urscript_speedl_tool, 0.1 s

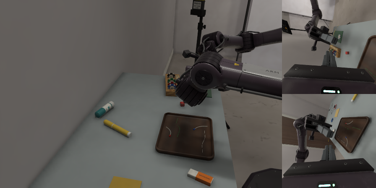R 231 328 746, -21 26 -94, -30 90 31, 1. L 182 317 741, 25 27 93, -3 96 -27, 0. Camera 462, 0 44 90, 100 0 0

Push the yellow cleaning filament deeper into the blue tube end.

speedl(in_tool([0.000, 0.000, 0.000, 0.00, 0.00, 0.00]), a=5) # right
rq_move(244) # right
speedl(in_tool([-0.006, -0.004, -0.007, -0.21, -0.04, 0.51]), a=5) # left
rq_move(244) # left
